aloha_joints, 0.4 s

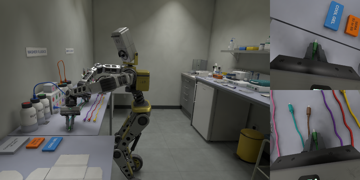R joints 95 -4 -116 74 -85 100 -13, 432 -51 19, -2 -57 -82, -100 4 0, 16. L joints 97 70 -116 100 -118 93 -48, 401 496 26, -8 57 -82, 99 15 0, 16. Torso joints 382. Base. Camera 62 1418 489, -5 -97 -24, -100 4 3
[1.700, 1.214, -2.023, 1.737, -2.051, 1.631, -0.838, 0.14, 1.660, -0.077, -2.031, 1.285, -1.477, 1.750, -0.219, 0.14, 0.382, 0.000, 0.000, 0.000]

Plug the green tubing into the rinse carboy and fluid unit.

[1.852, 1.341, -1.861, 1.791, -1.854, 1.729, -0.901, 0.00, 1.755, -0.062, -1.979, 1.419, -1.508, 1.740, -0.285, 0.00, 0.382, 0.000, 0.000, 0.000]
